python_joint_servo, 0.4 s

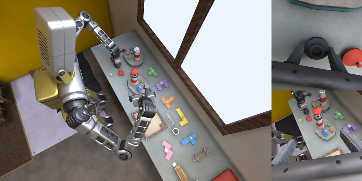R joints 43 46 -11 117 -78 97 -27, 391 -166 360, 10 73 -67, 99 -14 0, 110. L joints 71 59 -109 110 -114 61 62, 351 266 15, 0 0 -100, 6 -100 0, 56. Torso joints 438. Base. Camera 253 -471 1175, 13 36 -92, 94 -34 0
right.servo_j([0.750, 0.803, -0.189, 2.037, -1.353, 1.694, -0.468])
right.gripper.move(0.110)
left.servo_j([1.235, 1.037, -1.905, 1.919, -1.984, 1.062, 1.084])
left.gripper.move(0.056)
torso.move(0.438)
base.move(0.000, 0.000, 0.000)

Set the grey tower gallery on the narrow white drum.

right.servo_j([0.582, 0.762, -0.142, 2.083, -1.412, 1.536, -0.446])
left.servo_j([1.348, 1.100, -1.879, 1.998, -1.850, 1.120, 1.044])
left.gripper.move(0.051)
